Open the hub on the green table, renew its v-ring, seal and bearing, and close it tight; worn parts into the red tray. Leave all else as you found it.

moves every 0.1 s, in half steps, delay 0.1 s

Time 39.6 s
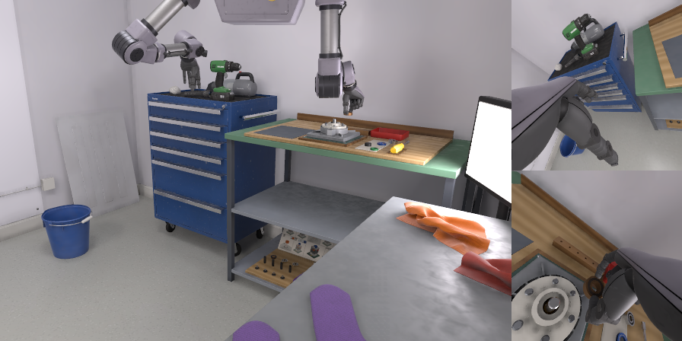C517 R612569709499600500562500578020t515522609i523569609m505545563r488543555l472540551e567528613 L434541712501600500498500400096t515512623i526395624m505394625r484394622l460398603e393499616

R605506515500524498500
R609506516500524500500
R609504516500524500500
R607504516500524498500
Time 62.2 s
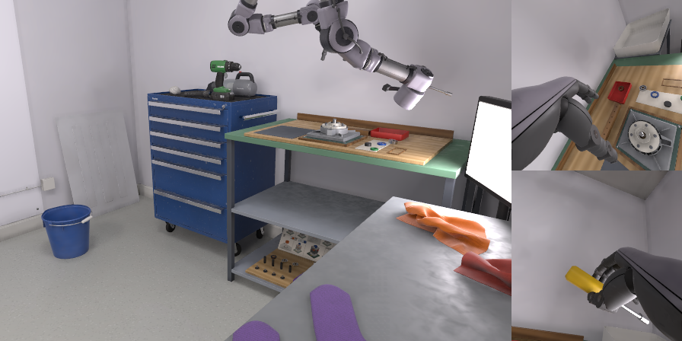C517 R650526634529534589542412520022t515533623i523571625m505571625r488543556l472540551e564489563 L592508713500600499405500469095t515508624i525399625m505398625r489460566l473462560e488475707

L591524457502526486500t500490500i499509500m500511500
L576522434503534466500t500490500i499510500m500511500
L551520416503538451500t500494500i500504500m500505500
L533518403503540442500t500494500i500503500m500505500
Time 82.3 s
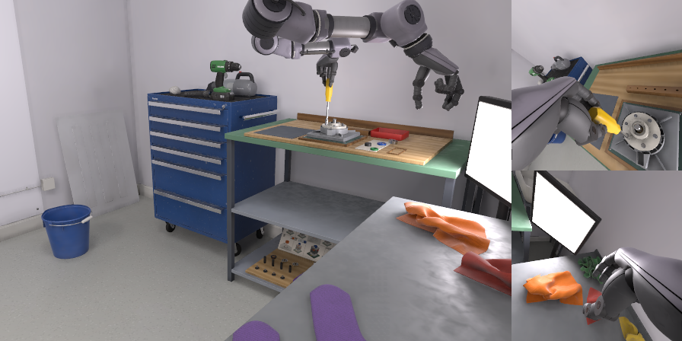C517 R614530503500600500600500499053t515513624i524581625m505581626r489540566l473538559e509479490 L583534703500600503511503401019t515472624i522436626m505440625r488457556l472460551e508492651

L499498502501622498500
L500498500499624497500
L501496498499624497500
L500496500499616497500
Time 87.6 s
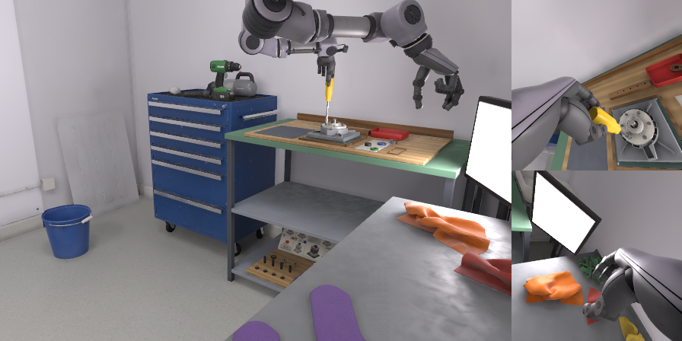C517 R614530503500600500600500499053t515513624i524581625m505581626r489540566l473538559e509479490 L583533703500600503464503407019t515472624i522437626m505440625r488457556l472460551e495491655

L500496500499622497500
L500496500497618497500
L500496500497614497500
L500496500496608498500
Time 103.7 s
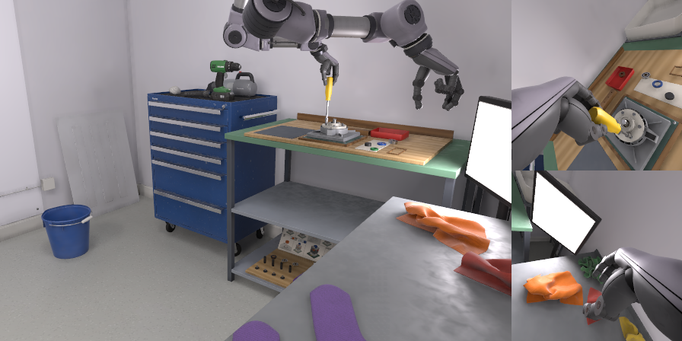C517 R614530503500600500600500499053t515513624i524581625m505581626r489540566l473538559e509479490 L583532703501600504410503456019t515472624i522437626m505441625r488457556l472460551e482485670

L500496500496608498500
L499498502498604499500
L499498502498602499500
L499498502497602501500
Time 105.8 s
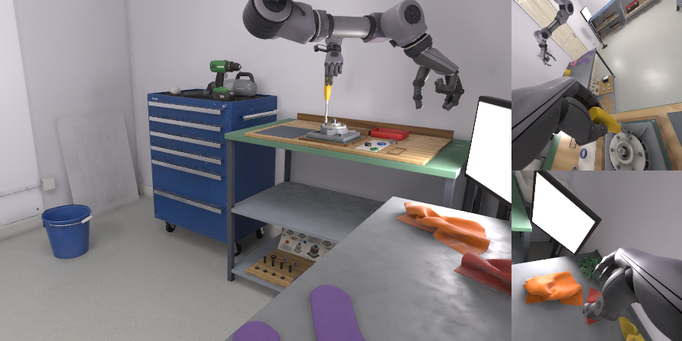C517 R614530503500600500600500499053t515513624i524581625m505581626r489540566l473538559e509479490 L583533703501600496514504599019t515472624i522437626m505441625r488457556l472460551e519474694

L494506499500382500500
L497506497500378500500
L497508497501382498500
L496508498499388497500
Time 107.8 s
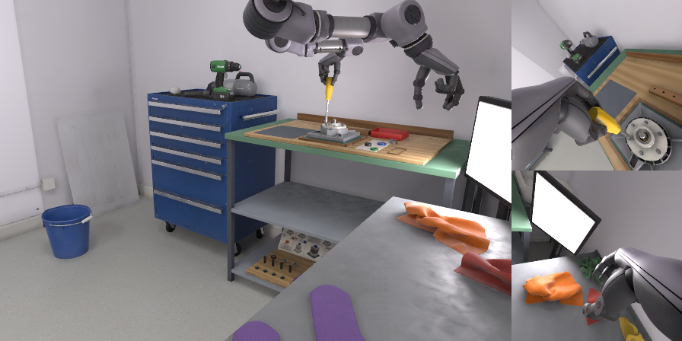C517 R614530503500600500600500499053t515513624i524581625m505581626r489540566l473538559e509480490 L583533703497600503562504422019t515472624i522437626m505440625r488457556l472460551e524490653

L499504497499500502500
hold
hold
L500498500
L502490496500508500500
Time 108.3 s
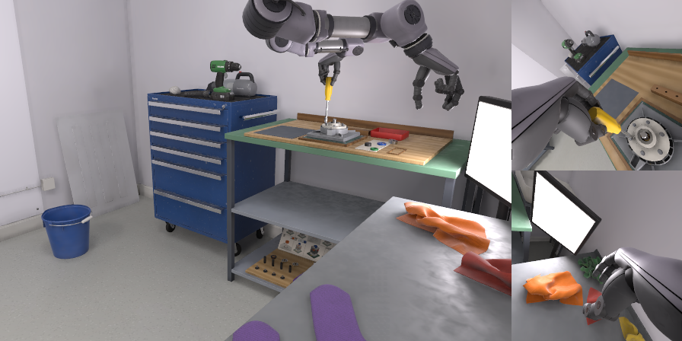C517 R614530503500600500600500499053t515513624i524581625m505581626r489540566l473538559e509479490 L583533703496600503563505422019t514472624i522437626m505440625r488457556l472460551e524490653

L509490484500550500500
L516498470500594500500
L522502466500616500500
L530500472500620500500
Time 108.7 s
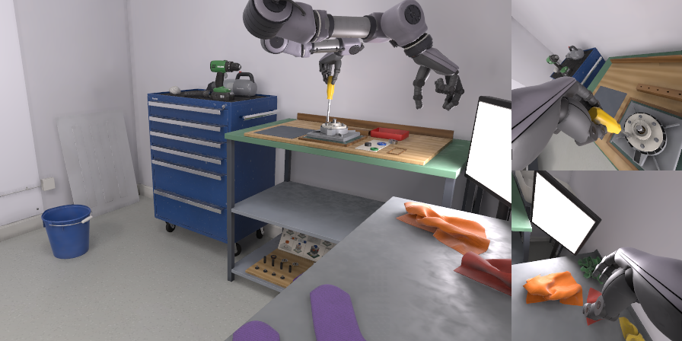C517 R614530503500600500600500499053t515513624i524581625m505581626r489540566l473538559e509480490 L585531700497600503532504405019t514472624i522437626m505440625r488457556l472460551e517491648

L538498480501624498500
L539498487499622497500
L541498497499624497500
L543496506499622497500
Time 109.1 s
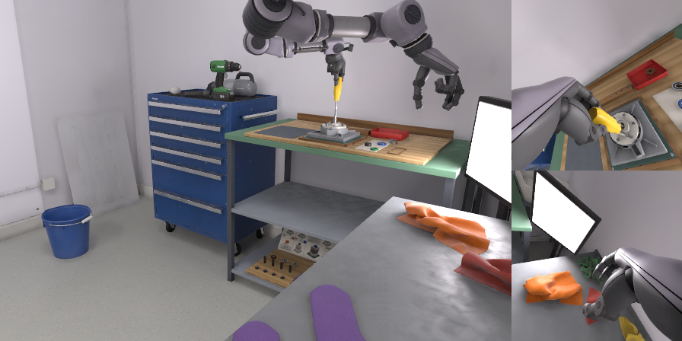C517 R614530503500600500600500499053t515513624i524581625m505581626r489540566l473538559e509479490 L592532695499600504447503415019t514472624i522437626m505440625r488457556l472460551e501492648

L538496513499618497500t506463485
L535498520499618497500
L529498528497616497500
L523496532496612498500
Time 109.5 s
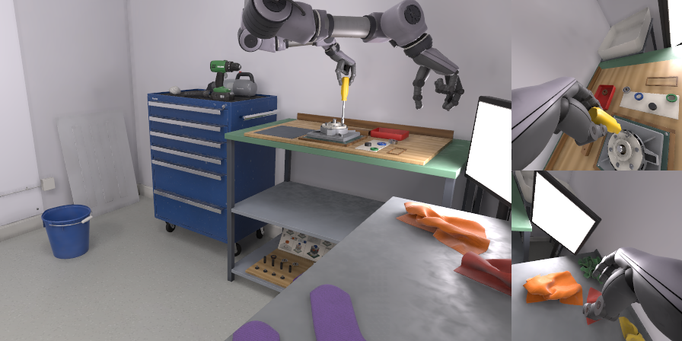C517 R614530503500600500600500499053t515513624i524581625m505581626r489540566l473538559e509479490 L600532697503600504401503487019t515473624i522437626m505440625r488457556l472460551e497487672

L514496537497612501500
L510496540497612501500
L502494543496618498500
L496494542496622498500
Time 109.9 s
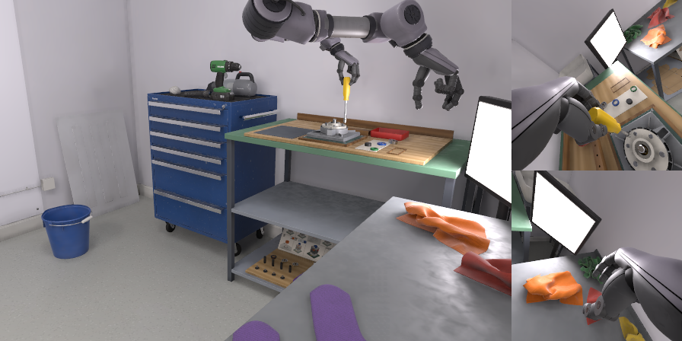C517 R614530503500600500600500499053t515513624i524581625m505581626r489540566l473538559e509479490 L603532705503600501423502564019t515473624i522437626m505440625r488457556l472460551e510476693

L494500532496618500500
L499508513497608501500t506463484
L501510498499594502500
L500504496498558504500
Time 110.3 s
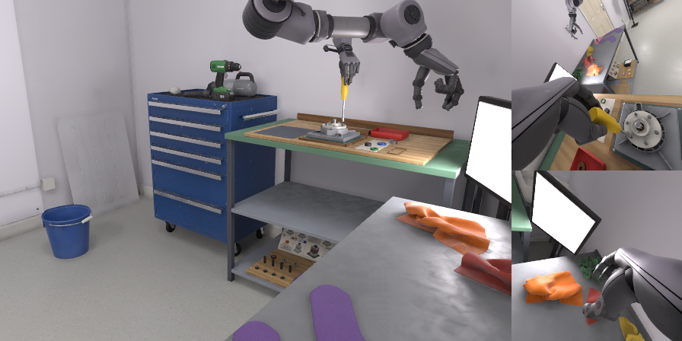C517 R614530503500600500600500499053t515513624i524581625m505581626r489540566l473538559e509480490 L603533711503600496495504600019t515473624i522437626m505440625r488457556l472460551e541468692

L499498497
L497500501501504503500
hold
hold
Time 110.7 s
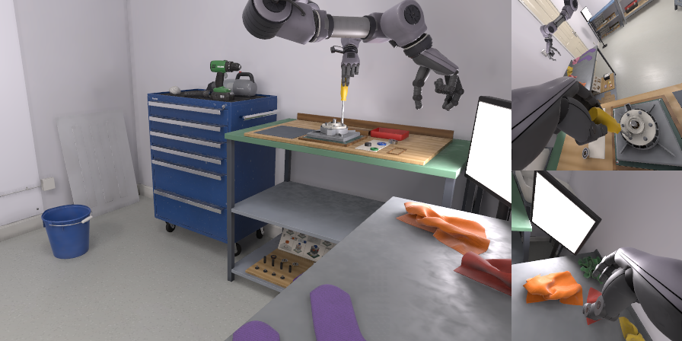C517 R614530503500600500600500499053t515513624i524581625m505581626r489540566l473538559e509480490 L602534711501600495520505598019t515473624i522437626m505441625r488457556l472460551e552462688

hold
hold
L500500500503500499500
L500504500505500498500
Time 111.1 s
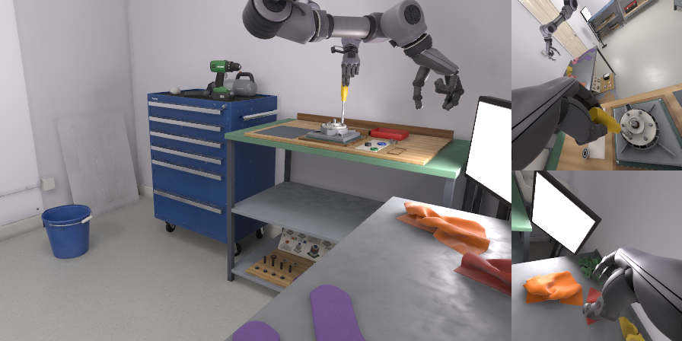C517 R614530503500600500600500499053t515513624i524581625m505581626r489540566l473538559e509479490 L603534711501600495520504598019t515473624i522437626m505441625r488457556l472460551e553462688

L498508499
L499508497501492498500
L498510499500450500500
L496510500500404500500
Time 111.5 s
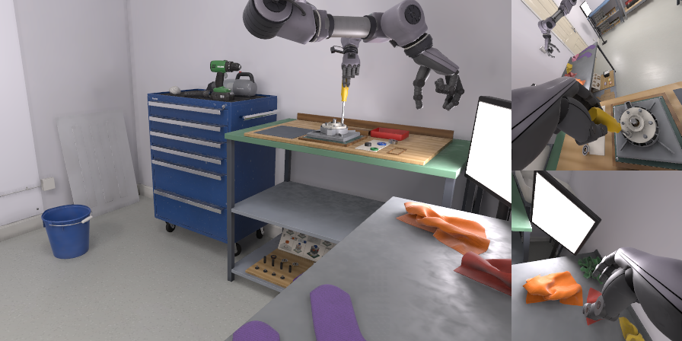C517 R615530503500600500600500499053t515513624i524581625m505581626r489540566l473538559e509479490 L603534710502600498514502599019t515473624i522437626m505441625r488457556l472460551e550464688

L494508499500384500500
L494508495498378499500
L496508494499378497500
L495508496499380497500
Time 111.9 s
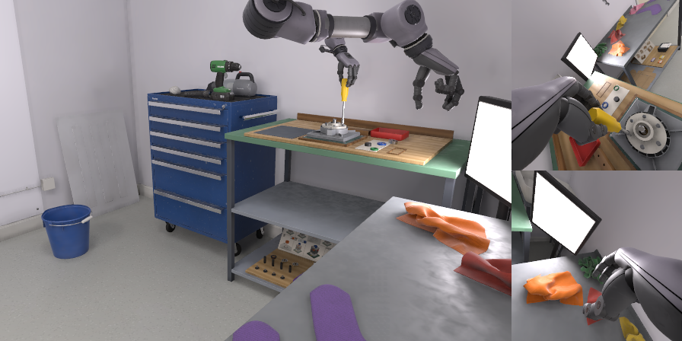C517 R614530503500600500600500499053t515513624i524581625m505581626r489540566l473538559e509479490 L603534711502600501436500577019t515473624i522437626m505441625r488457556l472460551e522473695

L497508497499382497500
L499508497499386497500
L500508496499386497500
L499508497501386498500
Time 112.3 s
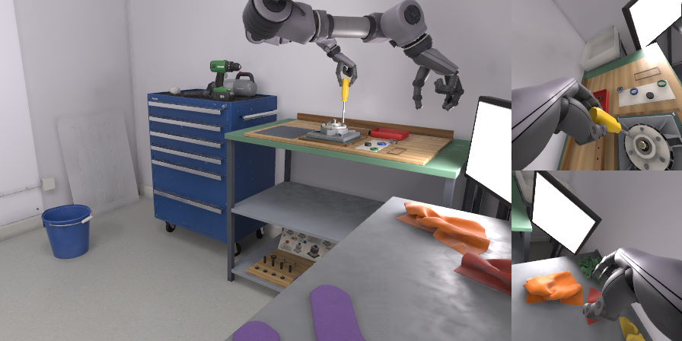C517 R614530503500600500600500499053t515513624i524581625m505581626r489540566l473538559e509479490 L603534711501600502400501503019t515473624i522437626m505441625r488457556l472460551e502479688

L499508497503384499500
L499508497502378501500
L499508497502378501500
L498508499504378502500
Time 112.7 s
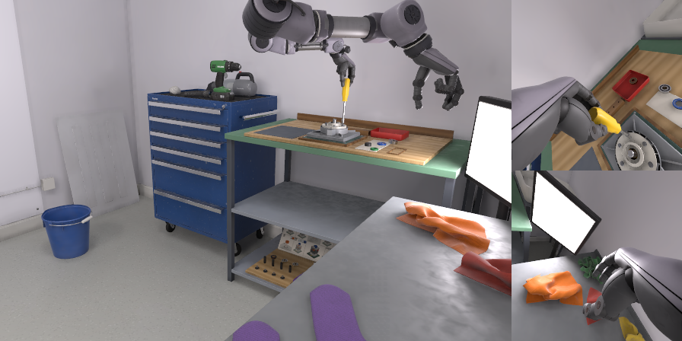C517 R614530503500600500600500499053t515513624i524581625m505581626r489540566l473538559e509480490 L603534711500600502432501427019t515473624i522437626m505441625r488457556l472460551e507489668

L498508499504376502500
L499508497502378501500
L498508499501374503500
L498508499501376503500
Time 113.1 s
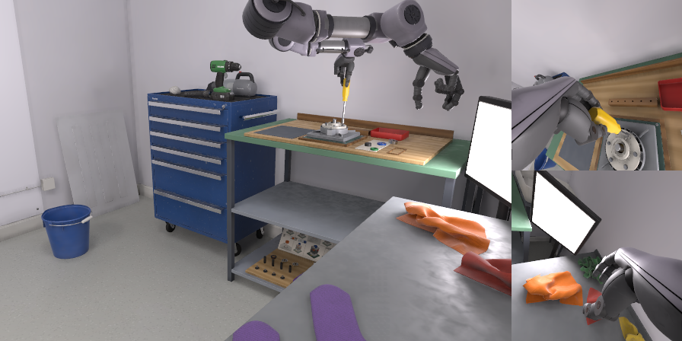C517 R614530503500600500600500499053t515513624i524581625m505581626r489540566l473538559e509480490 L603534711499600501515501401019t515473624i522437626m505441625r488457556l472460551e527488657

L496508498500408504500
L495508498500456504500t507462483i498527488m500513494
hold
hold
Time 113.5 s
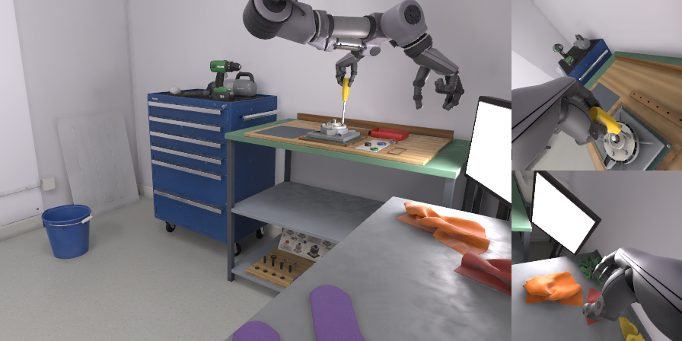C517 R614530503500600500600500499053t515513624i524581625m505581626r489540566l473538559e509480490 L603534711497600500563502422019t515473624i522437626m505441625r488457556l472460551e545481658

hold
L497502497
L497496497500508500500
L498496499500548500500
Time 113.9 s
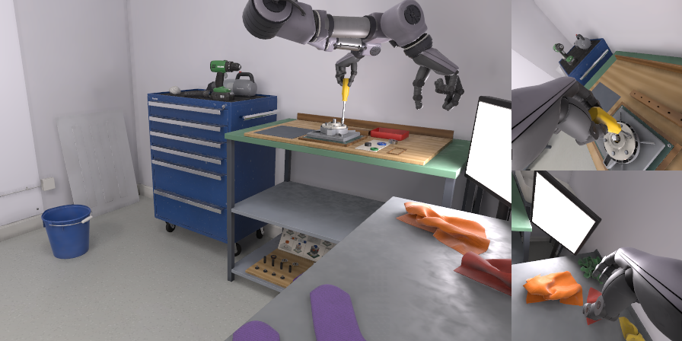C517 R614530503500600500600500499053t515513624i524581625m505581626r489540566l473538559e509480490 L603534711497600500562502422019t516472624i522437626m505441625r488457556l472460551e545481658

L500498500500594500500
L499500497500616500500t504463484
L500498500500622500500
L502498501501622498500
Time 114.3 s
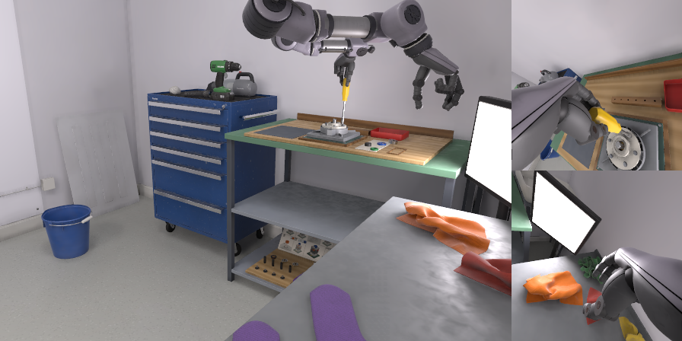C517 R614530503500600500600500499053t515513624i524581625m505581626r489540566l473538559e509479490 L603534710497600501500501400019t516473624i522437626m505441625r488457556l472460551e530488656

L500498500501622498500
L500498500501622498500
L500498500499624497500
L500498500499622497500
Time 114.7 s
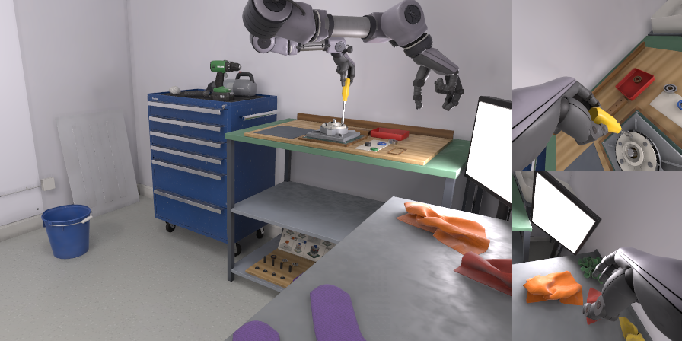C517 R614530503500600500600500499053t515513624i524581625m505581626r489540566l473538559e509479490 L603534710499600504422501438019t516472624i522437626m505441625r488457556l472460551e509489666

L500496500498620499500
L499496502496618498500
L498496504496620498500
L498496504496616498500
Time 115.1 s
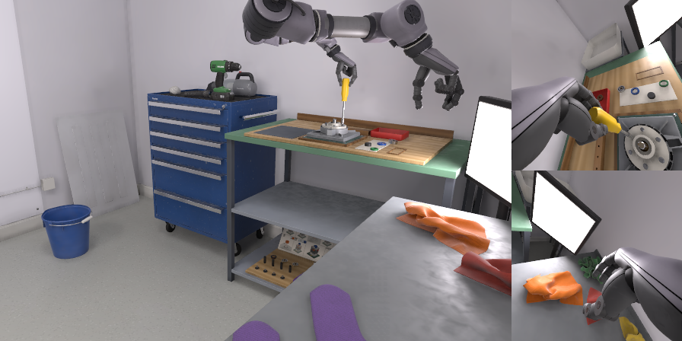C517 R614530503500600500600500499053t515513624i524581625m505581626r489540566l473538559e509479490 L603534710501600503402501520019t516472624i522437626m505441625r488457556l472460551e502480687

L502496501496616498500
L501496503498620499500
L502496501497622501500
L502498501497622501500
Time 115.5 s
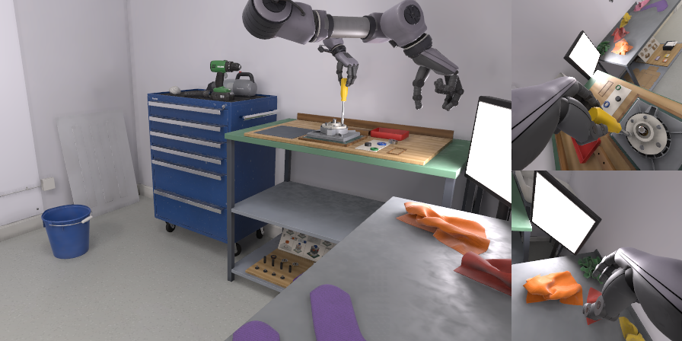C517 R614530503500600500600500499053t515513624i524581625m505581626r489540566l473538559e509480490 L602534711504600501451501587019t516472624i522437626m505441625r488457556l472460551e519473696

L502498501497620501500
L499496497498586504500
L500494496498538504500
hold
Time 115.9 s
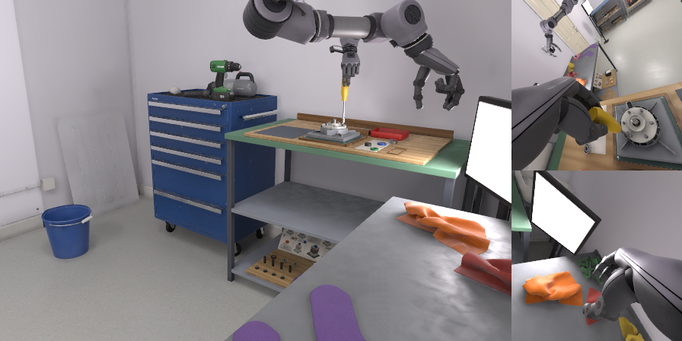C517 R614530503500600500600500499053t515513624i524581625m505581626r489540566l473538559e509480490 L603534710503600497519502598019t516472624i522437626m505441625r488457556l472460551e548465689

L500498500
L501498498501500503500
hold
hold
